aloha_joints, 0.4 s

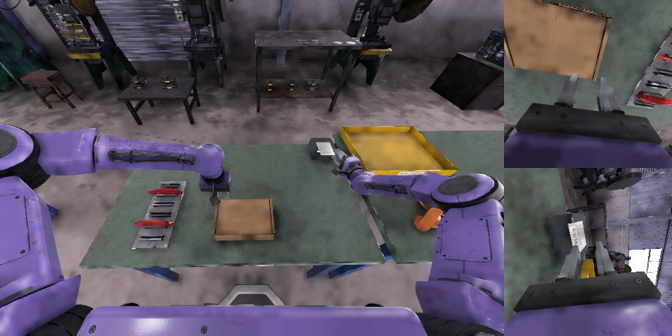R joints 97 43 24 69 -75 48 85, 712 -413 116, 96 18 -19, 19 4 98, 29. L joints 119 34 52 113 -56 -74 90, 446 119 164, 3 0 -100, -1 100 0, 38. Torso joints 816. Base. Head 0 50. Camera 127 0 708, 64 0 -77, 0 -100 0
[2.071, 0.590, 0.916, 1.980, -0.972, -1.284, 1.566, 0.40, 1.684, 0.758, 0.414, 1.202, -1.315, 0.846, 1.481, 0.31, 0.816, 0.000, 0.000, 0.000, 0.002, 0.873]

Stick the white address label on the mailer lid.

[2.072, 0.591, 0.916, 1.982, -0.973, -1.283, 1.567, 0.40, 1.654, 0.743, 0.418, 1.173, -1.317, 0.858, 1.491, 0.34, 0.816, 0.000, 0.000, 0.000, 0.004, 0.873]
